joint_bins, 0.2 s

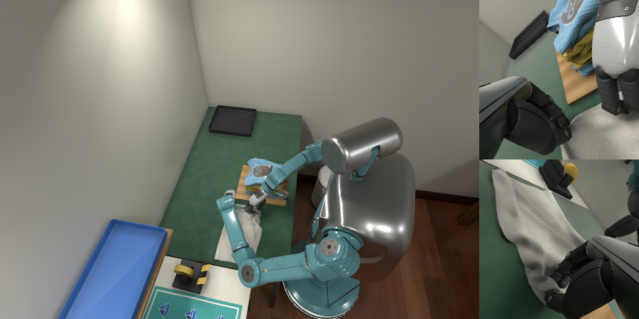R joints 39 24 -61 111 26 -64 21, 423 2 14, 4 5 -100, 67 74 7, 13, tips 16 36 121, 21 62 123, 4 67 124. L joints 57 22 -57 85 60 -63 -16, 532 40 45, 0 1 -100, -45 89 2, 0, tips 16 -42 122, 20 -56 124, 4 -56 124. Torso joints 283. Base. Camera 198 575 1195, 28 -55 -78, -92 -40 -5

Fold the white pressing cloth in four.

128 127 128 127 128 129 128 30 128 124 129 128 130 129 128 128 128 128 128 128 128 128 128 128 0 128 128 128 128 128 128 128 128 128 128 128 128 128
